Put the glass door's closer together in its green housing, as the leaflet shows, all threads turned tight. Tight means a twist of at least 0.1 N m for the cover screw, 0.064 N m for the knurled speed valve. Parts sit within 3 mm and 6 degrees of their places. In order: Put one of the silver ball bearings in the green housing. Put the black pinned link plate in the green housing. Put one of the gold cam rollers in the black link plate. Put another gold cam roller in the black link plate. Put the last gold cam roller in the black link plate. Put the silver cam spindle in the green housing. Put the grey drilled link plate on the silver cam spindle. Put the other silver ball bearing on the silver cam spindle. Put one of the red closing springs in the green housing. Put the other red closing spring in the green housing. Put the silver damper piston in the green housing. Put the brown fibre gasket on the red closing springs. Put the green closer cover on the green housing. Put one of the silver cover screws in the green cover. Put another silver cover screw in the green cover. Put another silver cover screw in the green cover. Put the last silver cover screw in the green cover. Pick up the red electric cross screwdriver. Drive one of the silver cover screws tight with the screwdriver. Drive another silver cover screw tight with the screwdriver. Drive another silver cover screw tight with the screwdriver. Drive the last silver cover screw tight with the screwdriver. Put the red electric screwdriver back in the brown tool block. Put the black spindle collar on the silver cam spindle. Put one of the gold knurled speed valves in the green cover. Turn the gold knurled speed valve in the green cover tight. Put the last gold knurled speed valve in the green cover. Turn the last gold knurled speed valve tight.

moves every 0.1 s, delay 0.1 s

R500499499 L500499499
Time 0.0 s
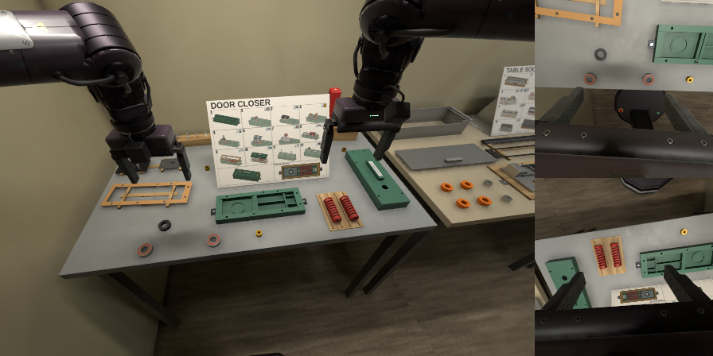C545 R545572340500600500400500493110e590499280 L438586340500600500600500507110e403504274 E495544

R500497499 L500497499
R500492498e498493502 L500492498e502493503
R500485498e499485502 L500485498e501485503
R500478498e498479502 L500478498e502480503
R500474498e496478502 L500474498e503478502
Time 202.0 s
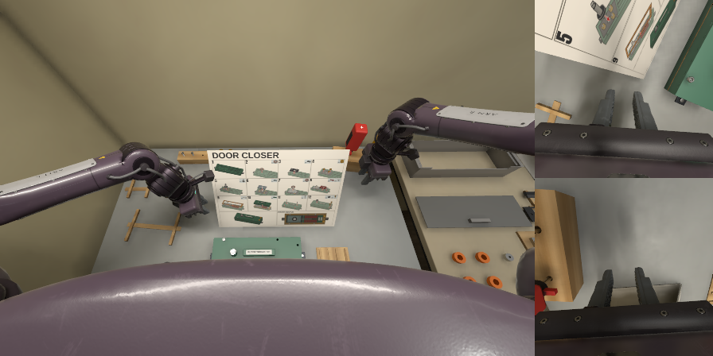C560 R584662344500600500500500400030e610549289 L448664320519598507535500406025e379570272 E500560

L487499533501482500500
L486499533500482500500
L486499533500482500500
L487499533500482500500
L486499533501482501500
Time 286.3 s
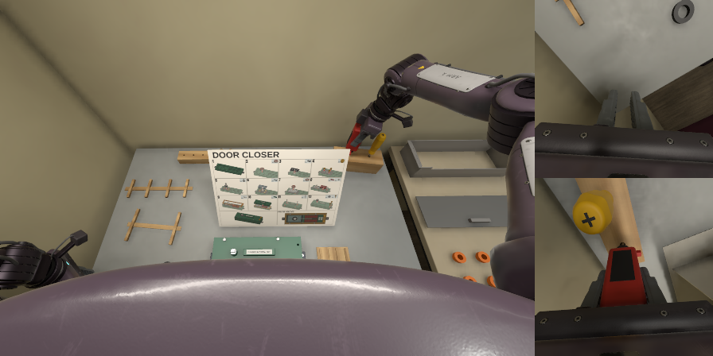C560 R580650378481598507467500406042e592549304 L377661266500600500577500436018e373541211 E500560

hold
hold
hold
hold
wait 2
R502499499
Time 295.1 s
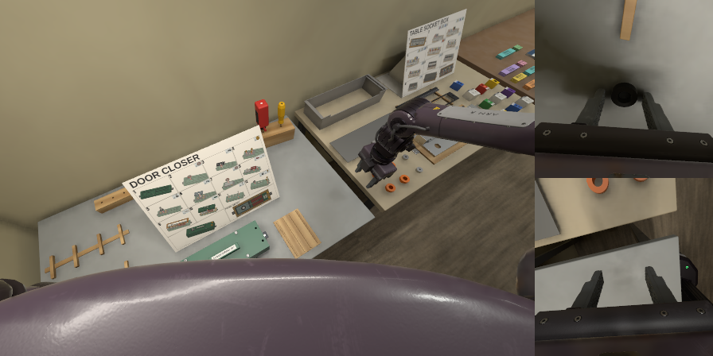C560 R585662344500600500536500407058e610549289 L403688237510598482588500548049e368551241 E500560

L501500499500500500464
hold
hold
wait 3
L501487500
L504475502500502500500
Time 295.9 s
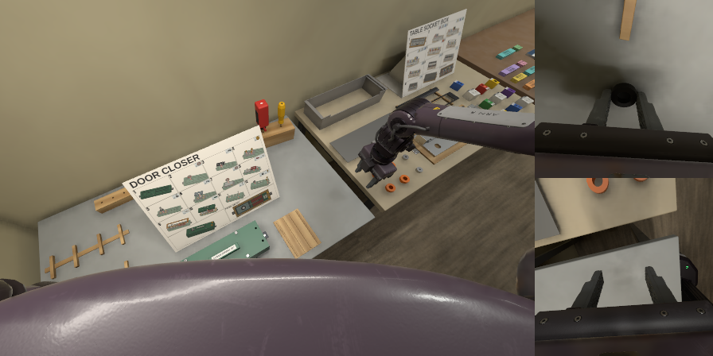C560 R585662344500600500536500407058e610549289 L403688237510598482588500548035e368551241 E500560

L512473507500508500500
L519477513500513500500
L524481517500515500500
L526484519500517500500
L527485521500518500500
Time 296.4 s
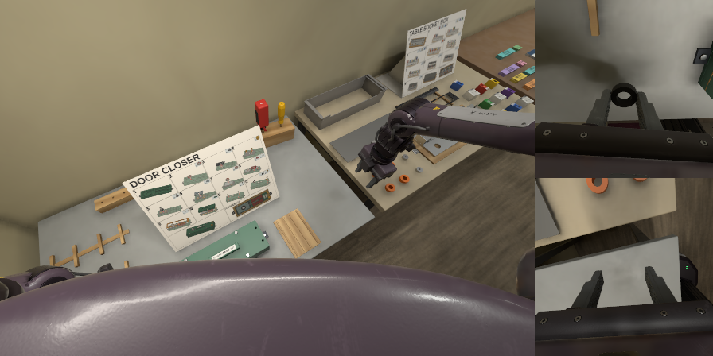C560 R585662344500600500536500407058e610549290 L411676243507598480595500533035e368546236 E500560

L527485520500518500500
L526485519500518500500
L526485519500517501500
L527485520500517501500
L527485520500517500500
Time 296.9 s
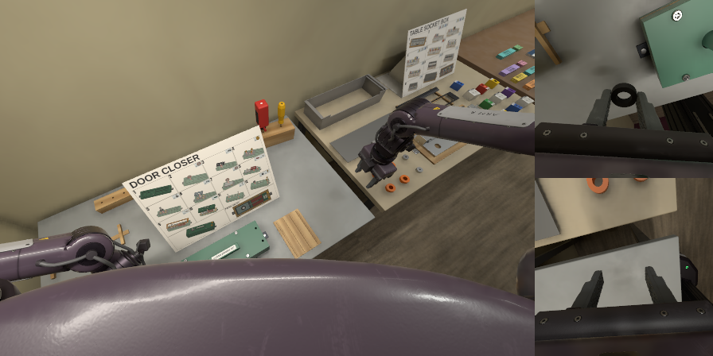C560 R585662344500600500536500407058e610549289 L425667255499598480600500499035e369554249 E500560

L526486520500518500500
L527486520500518500500
L527485520500517500500
L526486518500517501500e527509549
L522492516500515501500e528502546
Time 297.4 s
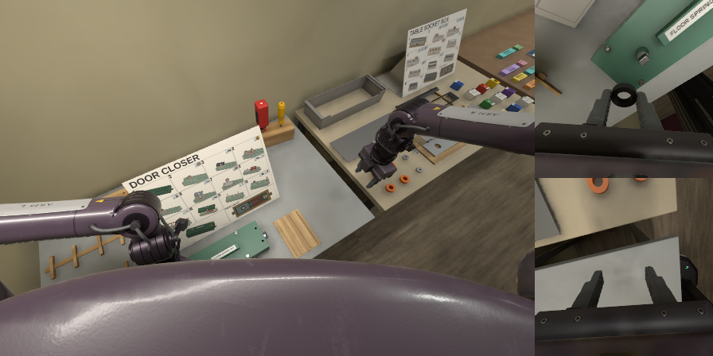C560 R585662344500600500536500407058e610549289 L440659266493598481594500465035e377564271 E500560

L518500513500511500500e525497536
L511511507500507500500e518498524
L504518502e512501514
L500513500500501499500e505500505
hold
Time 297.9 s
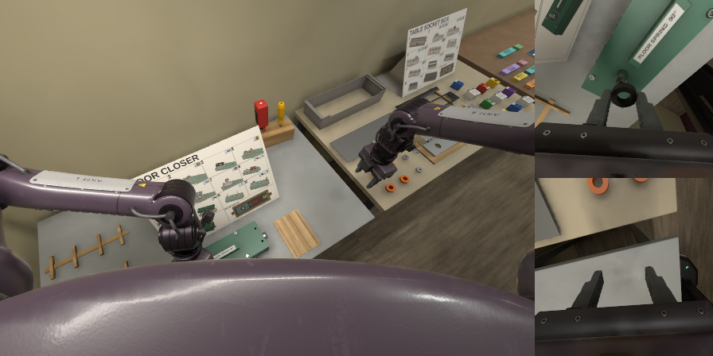C560 R585662343500600500536500407058e610548288 L448662272488598483586501449035e389565288 E500560

hold
L500500499500500500500
hold
L500501499
L498505500
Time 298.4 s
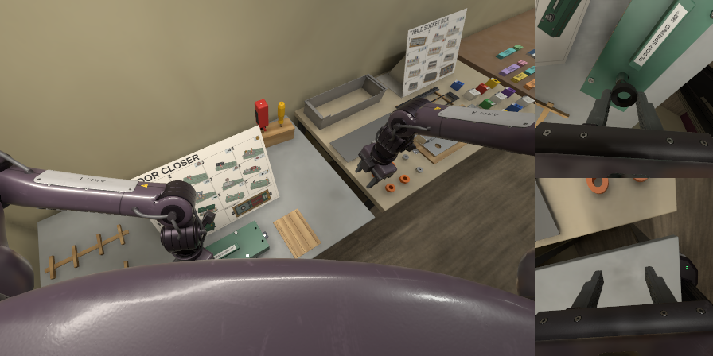C560 R585662344500600500536500407058e610548289 L448663272489598483586501448035e390564289 E500560

L497510500
L497511499
L499510499
L500508499
L500506499
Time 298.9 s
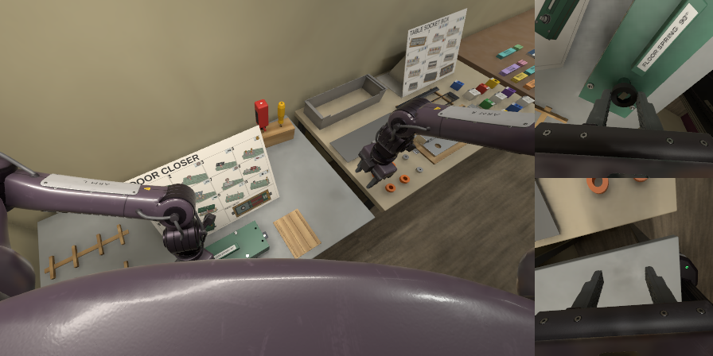C560 R585662344500600500536500407058e610548288 L448667273489598482586500448035e390566288 E500560

hold
hold
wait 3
L499500499
hold
hold
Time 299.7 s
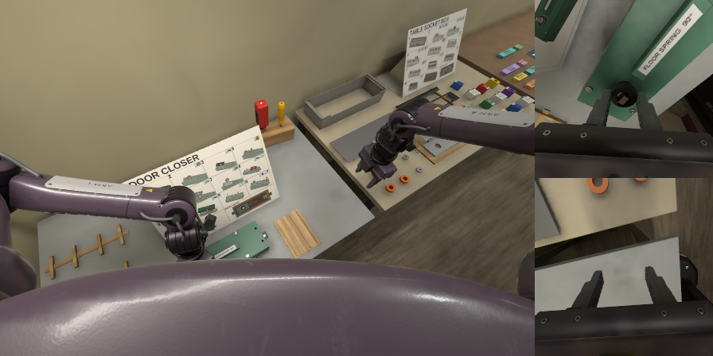C560 R585662344500600500536500407058e610548288 L448669273489598483586501448035e390567288 E500560

L499508499
L499514499
L499510499
hold
L500500498
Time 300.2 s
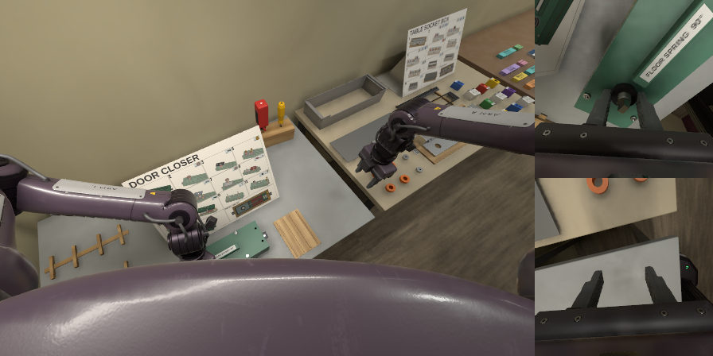C560 R585662344500600500536500407058e610548288 L447673273489598482586501448035e391569288 E500560

hold
L500500499500500500510
L500500499500500500508
hold
hold
L499500499
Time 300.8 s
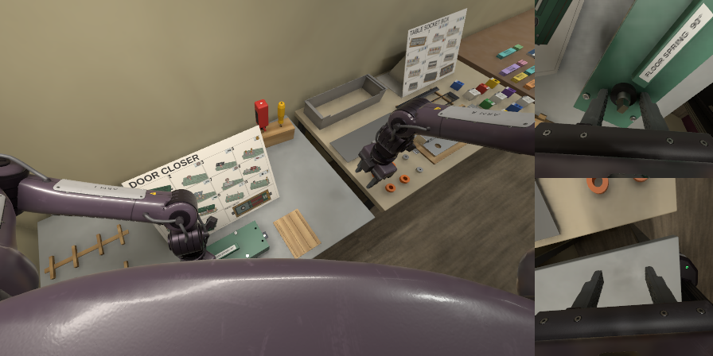C560 R585662344500600500536500407058e610548288 L448673273489598483586501448043e391569288 E500560

hold
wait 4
L499487499
L496475499501500500490
L485474498501498499500
L471480497501496499500
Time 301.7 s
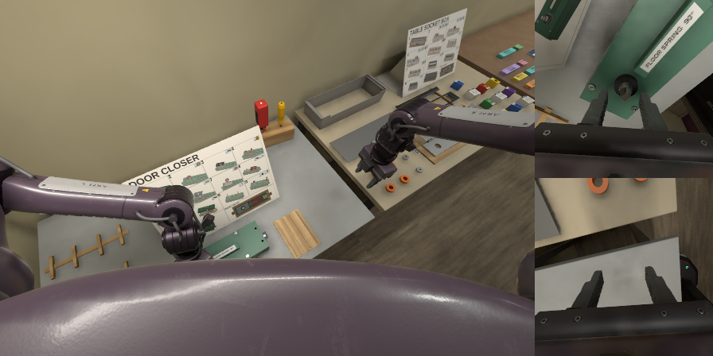C560 R585662344500600500536500407058e610548288 L446666273489598483586501449043e389567287 E500560

L458488498501494500500
L450496499501493500500
L448499501502492499500
L448499503502491499500
L449499507502491499500
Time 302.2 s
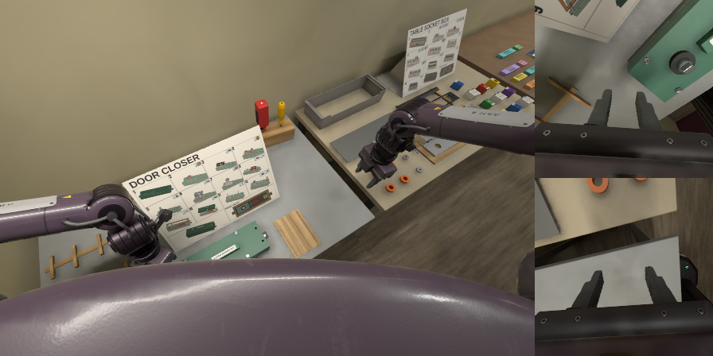C560 R585662344500600500536500407058e611548289 L422662273493599484592500460033e371555261 E500560

L450500511502491499500
L451500516502490500500
L453499521503489500500
L457499527503488500500
L461499532503487500500
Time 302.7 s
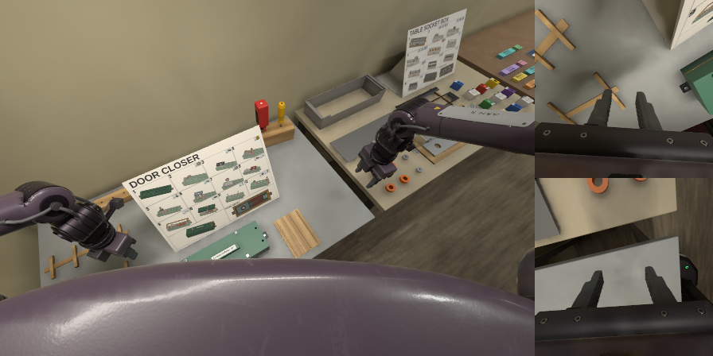C560 R585662344500600500536500407058e610549289 L394662283497599488598500479033e368548240 E500560

L468499539503487500500
L475499544503488500500
L483499547503488500500
L490498550503488501500e505503539
L497498552503489501500
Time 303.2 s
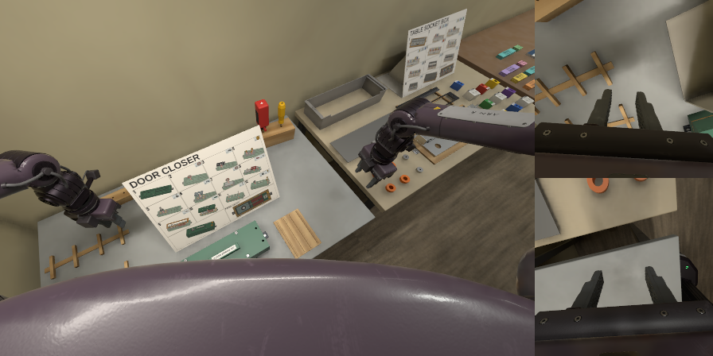C560 R585662344500600500536500407058e611549289 L380662307501600492600500503033e369550250 E500560

L501497553503490501500
L507500549502490501500
L510499550503491501500
L513498550503492501500
L515499548502492501500
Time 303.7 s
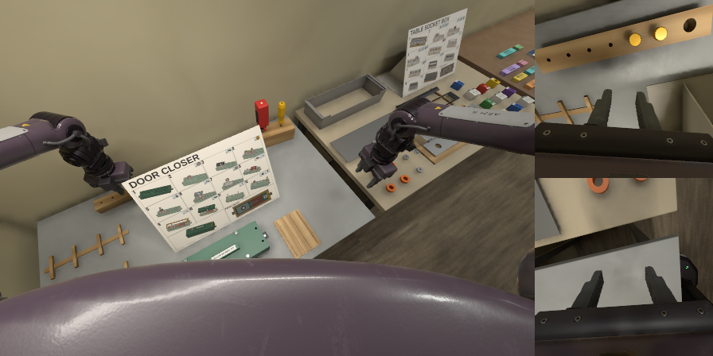C560 R585662343500600500536500407058e611548288 L383661336500600497598500522033e376552272 E500560

L517504546502493500500
L516510540502494500500
L511516525
L505518511501499501500
L501512501
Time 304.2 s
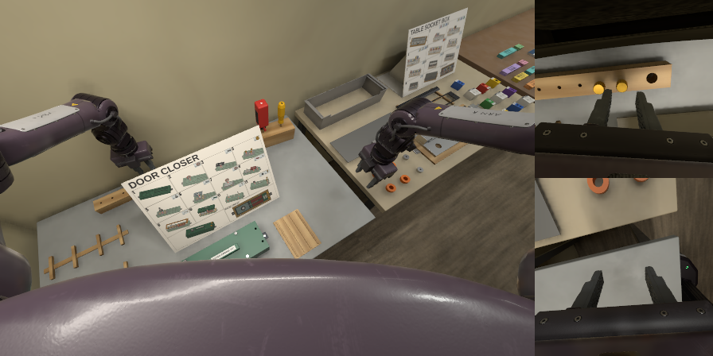C560 R585662343500600500536500407058e610548287 L390667356500600499595500532033e390559290 E500560

L500503498
hold
hold
L500498499502504501500
L500497499504508501500e495494496
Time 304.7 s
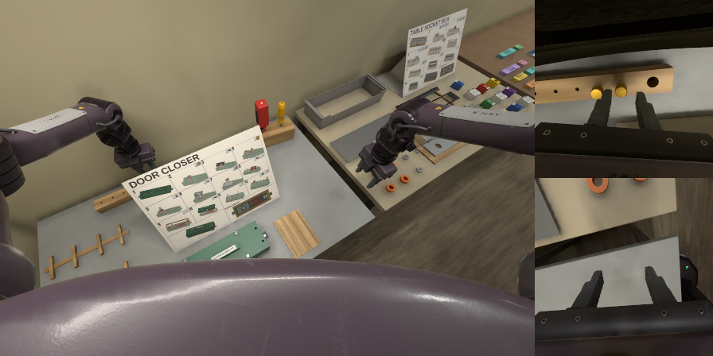C560 R585662343500600500536500407058e611548288 L390669357500600500595500531033e392561292 E500560

L499495498505511501500
L499494498506514501500
L499494498506515501500
L499494499506516501500
L500494499506516500500
